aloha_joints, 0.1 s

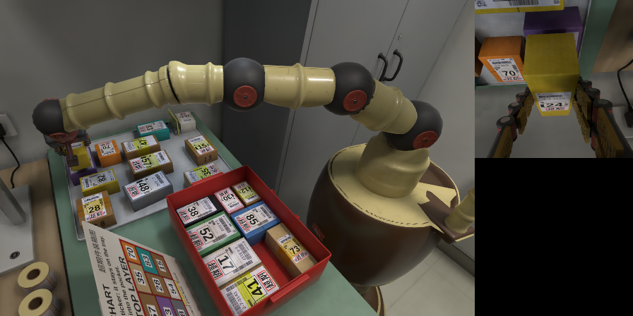R joints 15 63 14 30 -45 59 84, 882 -404 124, 13 -67 -73, 98 19 1, 52. Torso joints 156. Base. Camera 657 395 672, -28 -71 -65, -94 33 5
[0.264, 1.107, 0.243, 0.516, -0.786, 1.036, 1.458, 0.39, 0.156, 0.000, 0.000, 0.000]

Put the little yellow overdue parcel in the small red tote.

[0.272, 0.900, 0.383, 0.683, -0.830, 0.965, 1.536, 0.35, 0.156, 0.000, 0.000, 0.000]
